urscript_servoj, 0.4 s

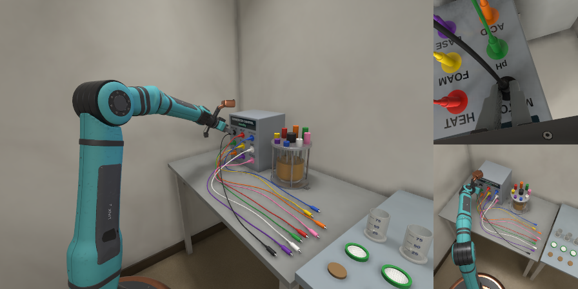R joints -53 12 96 -55 33 73, 661 628 949, 77 29 -57, -31 95 6, 12. Base. Camera 345 -469 1251, 19 93 -31, 97 -22 -7
servoj([-0.9212, 0.2154, 1.6800, -0.9538, 0.5716, 1.2827])
rq_move(226)
set_base([0.000, 0.000, 0.0000])

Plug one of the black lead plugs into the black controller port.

servoj([-0.8902, 0.2129, 1.6927, -0.9379, 0.4534, 1.3798])
rq_move(254)
set_base([0.000, 0.000, -0.0002])
